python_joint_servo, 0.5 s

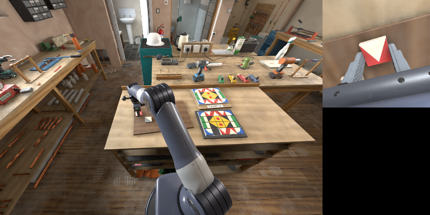R joints -31 61 50 0 68 111, 581 320 30, 0 0 -100, 98 17 0, 47. Torso joints 508. Base. Camera 22 154 674, 69 -1 -72, -1 -100 0
arm.servo_j([-0.549, 1.072, 0.867, 0.003, 1.195, 1.944])
arm.gripper.move(0.047)
torso.move(0.508)
base.move(0.000, 0.000, 0.000)

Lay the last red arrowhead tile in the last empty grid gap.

arm.servo_j([-0.531, 0.996, 0.924, 0.000, 1.213, 1.884])
arm.gripper.move(0.041)
